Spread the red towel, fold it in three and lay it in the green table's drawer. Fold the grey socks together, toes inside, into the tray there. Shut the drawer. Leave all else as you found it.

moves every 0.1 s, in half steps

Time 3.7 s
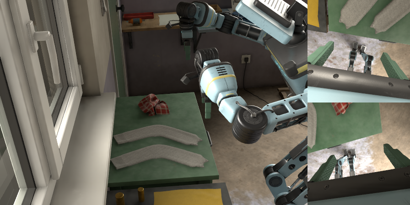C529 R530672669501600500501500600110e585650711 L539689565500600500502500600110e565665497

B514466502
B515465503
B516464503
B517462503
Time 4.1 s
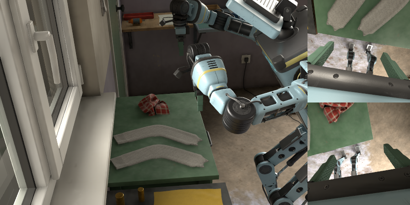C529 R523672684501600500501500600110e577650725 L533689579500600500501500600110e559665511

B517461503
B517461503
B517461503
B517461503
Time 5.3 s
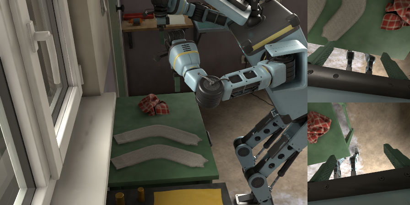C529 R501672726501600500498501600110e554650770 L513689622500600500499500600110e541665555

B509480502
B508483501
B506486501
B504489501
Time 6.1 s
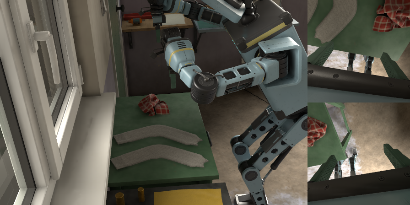C529 R497672733501600500498500600110e549650779 L510689629500600500498500600110e537665564

hold
hold
hold
hold
E501500
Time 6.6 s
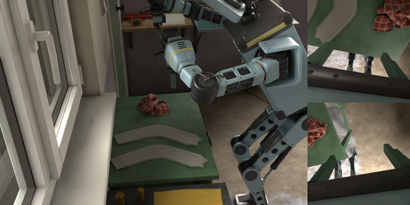C529 R497672733501600500498500600110e549650779 L510689629500600500498500600110e537665564

E514498
E540495
E568492
E581491
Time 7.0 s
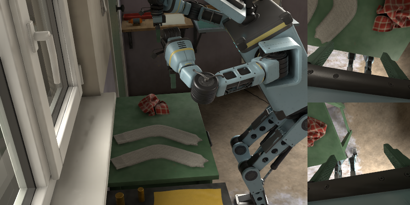C529 R497672733501600500498500600110e549650779 L510689629500600500498500600110e537665564

E571492
hold
hold
hold
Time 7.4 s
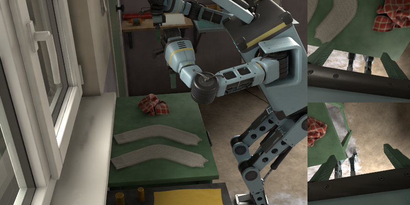C529 R497672733501600500498500600110e549650779 L510689629500600500498500600110e537665564

hold
hold
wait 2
L498506504500508500460
L496516508500518500460e500494498
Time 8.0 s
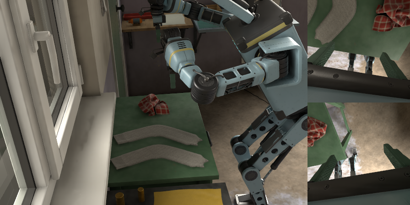C529 R497672733501600500498500600110e549650779 L509690630500600500503500600099e537665564

L494528514500530500460e500484498
L490536518502542500460e500476498
L488542520502550500460e500476498
L488546520502554502463e498490504
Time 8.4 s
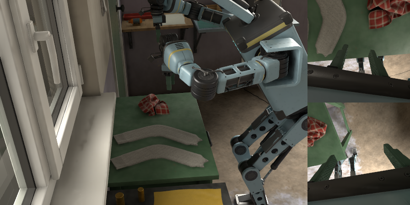C529 R497672733501600500498500600110e549650779 L507698634500600500534500594042e537661564

L488546522500554502500e496508510
L488548524500554500500
L488548522500554500500
L488546522502556502500
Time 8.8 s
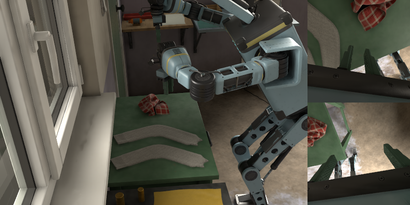C529 R497672734501600500498500600110e549650779 L505707638500600500565500576026e536664567

L488546522502556502500
L490548522502554500500
L488548522500554500500
L488546522500554502500e496514520
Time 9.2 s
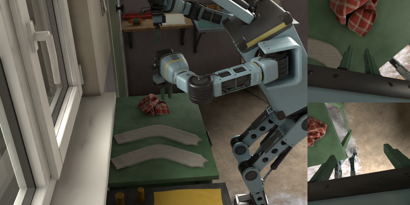C529 R497672733501600500498500600110e549650779 L502718643500600501592500539026e535670572

L490544522502552502500e496512520
L490540520502548500500
L492532514500536500500
L494520510500524502500
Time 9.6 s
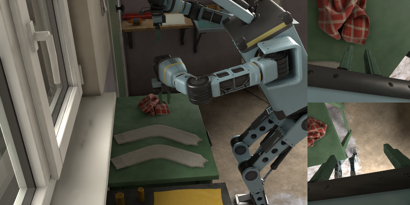C529 R497672733501600500498500600110e549650779 L500726647500600501600500509026e534672576

L498508504
hold
L500500500500500500500
hold
L500502500
L500510498
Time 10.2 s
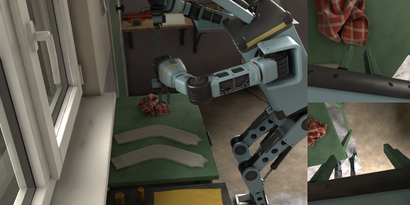C529 R497672733501600500498500600110e549650779 L500727647500600502600500506026e534673576

L500522498
L498538498
L498550500
L498550500
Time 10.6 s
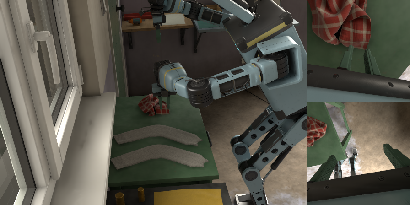C529 R497672733501600500498500600110e549650779 L500733647500600502600500506026e535677577

L498542500
L500528500
L500518500
L500508500
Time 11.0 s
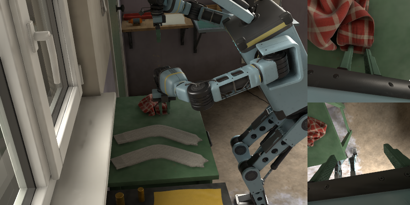C529 R497672733500600500498500600110e549650779 L500740647500600502600500506026e535680577

L500508500500500498500
hold
hold
L500508500500504500490
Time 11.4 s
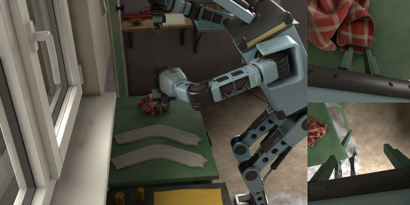C529 R497672733500600500498500600110e549650779 L500740647500600502600500506026e535680577

L500508500500506500490
L500508500500506498490
L502508498500506498492
L502508498500508500492
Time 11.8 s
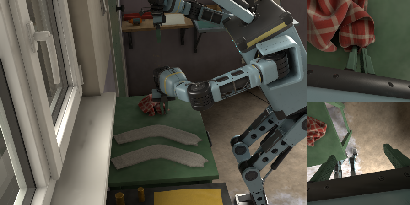C529 R497672734501600500498500600110e549650779 L499740647500600502600500502007e535680577

L502508498498508500500
L502508500498504498495e498494502
hold
hold
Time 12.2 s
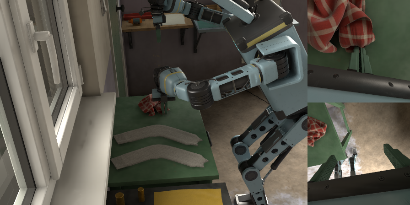C529 R497672733501600500498500600110e549650779 L499740647500600502600500498002e535679577

hold
L500494500
L502478502
L502450504
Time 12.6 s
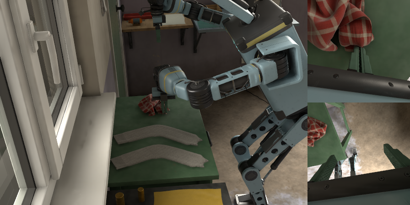C529 R497672733501600500498500600110e549650779 L500737647501600501600499498002e535678577

L502424506
L500410508
L500404510502500500500
L502400512504500500500e492448506
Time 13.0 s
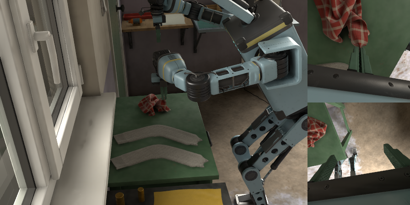C529 R497672733501600500498500600110e549650779 L500718649500600503600500499002e533670578

L504396514504498500500e494444506
L504392516504498500500e494444514
L502392516504496500500e496446516
L502390514506496500500e498448514
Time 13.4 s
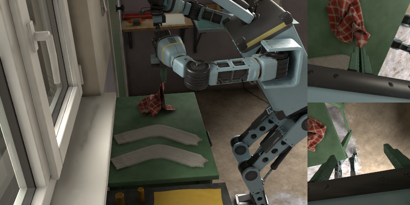C529 R497672733501600500498500600110e549650779 L500698652500600505600500500002e532658580

L502392514506498498500e500442518
L502392514506498498500e504424518
L502390516506496500500e510416518
L504390516e516414520
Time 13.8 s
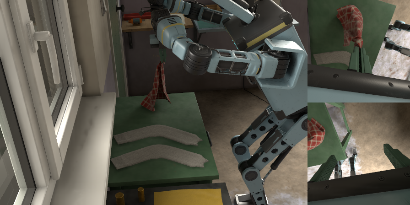C529 R497672733501600500498500600110e549650779 L501671656500600510600500503002e533643583

L502392516504498500500e517422526
L502398516506498500500e519430526
L502404514506496500500e524430524
L502428510
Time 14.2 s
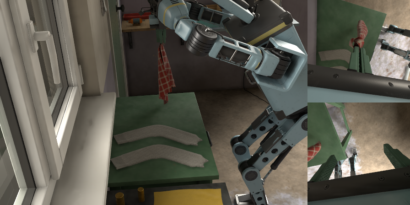C529 R497672733501600500498500600110e549650779 L501650659500599513600500506002e537626589

L500452506502498500500
L500478504502500500500
hold
hold
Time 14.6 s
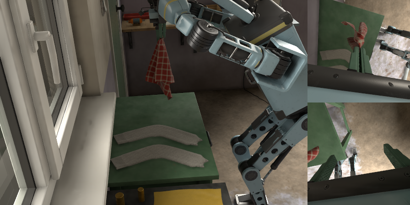C529 R497672733501600500498500600110e549650779 L501645659500599514600500505002e539623592

hold
hold
hold
hold
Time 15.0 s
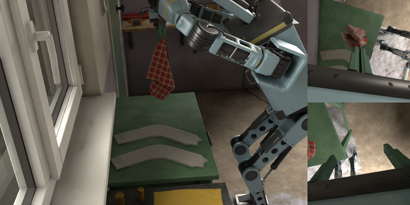C529 R497672733501600500498500600110e549650779 L501645659500599514600500505002e539623592

hold
hold
hold
hold
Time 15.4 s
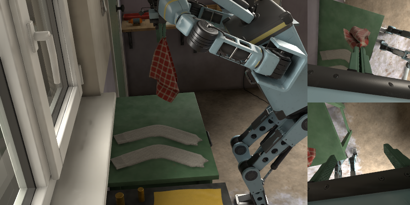C529 R497672733501600500498500600110e549650779 L501645659500599514600500506002e539623592

hold
hold
hold
hold
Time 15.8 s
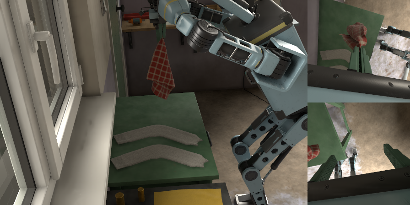C529 R497672733501600500498500600110e549650779 L501645659500599514600500506002e539623592

hold
hold
hold
hold
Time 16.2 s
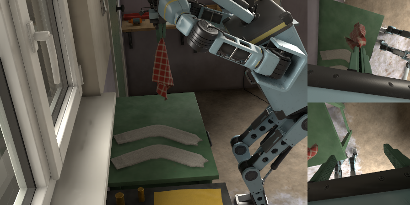C529 R497672733501600500498500600110e549650779 L501645659500599514600500506002e539623592

hold
hold
hold
hold
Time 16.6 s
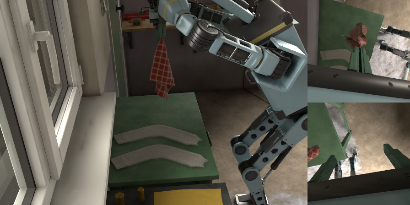C529 R497672733501600500498500600110e549650779 L501645659500599514600500506002e539623592

hold
hold
hold
hold
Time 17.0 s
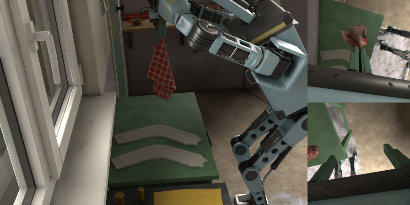C529 R497672733501600500498500600110e549650779 L501645659500599514600500506002e539623592

hold
hold
hold
hold
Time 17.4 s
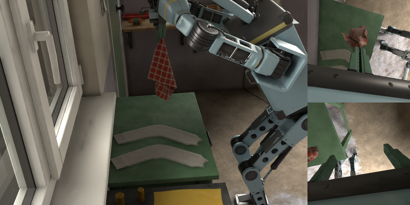C529 R497672733501600500498500600110e549650779 L501645659500599514600500506002e539623592

hold
hold
hold
hold
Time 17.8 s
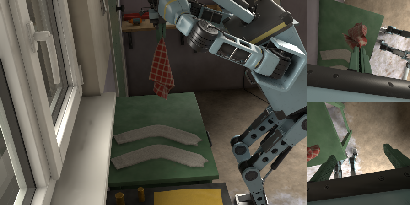C529 R497672733501600500498500600110e549650779 L501645659500599514600500506002e539623592

hold
hold
hold
hold
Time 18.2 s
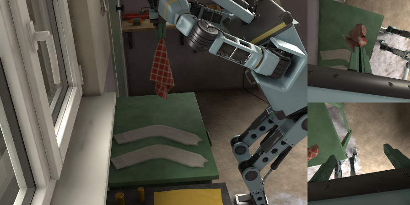C529 R497672733501600500498500600110e549650779 L501645659500599514600500506002e539623592

hold
hold
hold
hold
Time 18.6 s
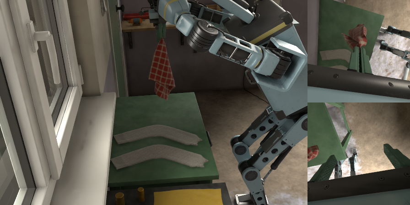C529 R497672733501600500498500600110e549650779 L501645659500599514600500506002e539623592

hold
hold
hold
hold
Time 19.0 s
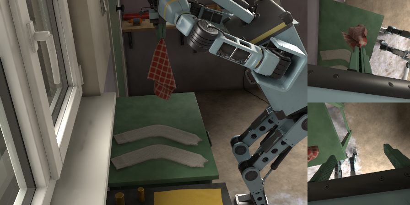C529 R497672733501600500498500600110e549650779 L501645659500599514600500506002e539623592

hold
hold
hold
hold
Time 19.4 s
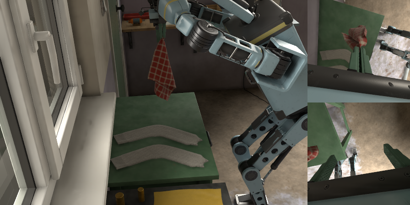C529 R497672733501600500498500600110e549650779 L501645659500599514600500506002e539623592

hold
hold
hold
hold
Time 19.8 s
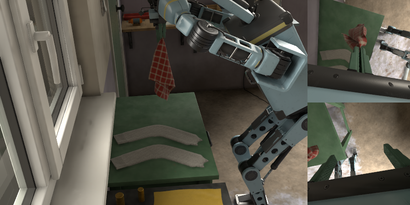C529 R497672733501600500498500600110e549650779 L501645659500599514600500506002e539623592

hold
hold
hold
hold
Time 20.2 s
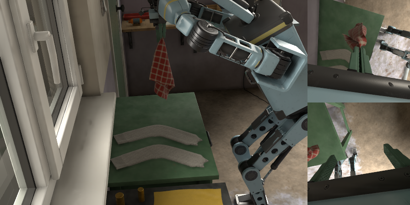C529 R497672733501600500498500600110e549650779 L501645659500599514600500506002e539623592

hold
hold
hold
hold
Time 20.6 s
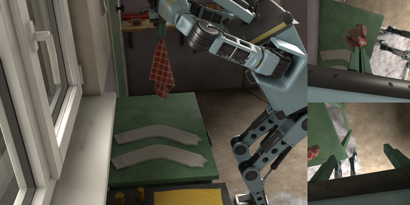C529 R497672733501600500498500600110e549650779 L501645659500599514600500506002e539623592

hold
hold
hold
hold
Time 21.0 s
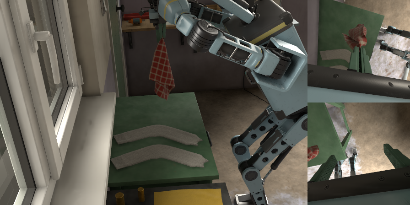C529 R497672733501600500498500600110e549650779 L501645659500599514600500506002e539623592

hold
hold
hold
hold
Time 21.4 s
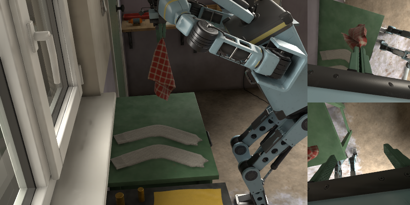C529 R497672733501600500498500600110e549650779 L501645659500599514600500506002e539623592

hold
hold
hold
hold
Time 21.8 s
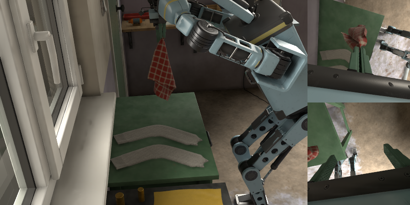C529 R497672733501600500498500600110e549650779 L501645659500599514600500506002e539623592

hold
R500500500500500500480 L498500502
R498502494500498500500 L492506512
R496504488500496502460e498492498 L487514526
R494510482500492504465e498488498 L483528536
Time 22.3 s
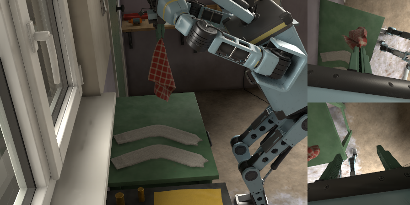C529 R496673732500600500495500600073e549649778 L499647663500599514600500506002e538624595

R492512478500490504500e500486494 L483540532
R492516476500488504500e496488494 L496550504
R494518476500488502500e498492496 L511558470
R496518478500488502500e498492496 L523564444
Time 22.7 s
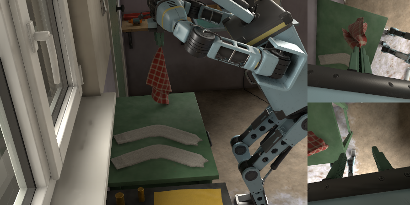C529 R495676727498600499487500599060e549647777 L499659662499599514600500505002e536629592

R494518478500486502480 L529566435
R494524476500486502500 L531570433e506536410
R495530472500486502500 L529572433
R495534468500486502500 L531576431
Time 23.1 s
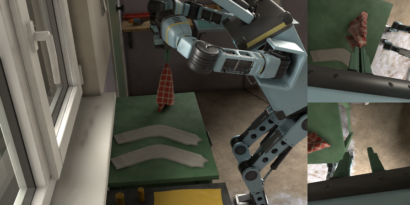C529 R494682721496600499476500597040e547648776 L506674647499599514600500505002e537637573

R495536462500484502500 L531578431
R495538460500484502500 L531580431
R495538462500484500488 L531580431498500500500e534540425
R495540462500484500500 L531578431498502500500e537534429
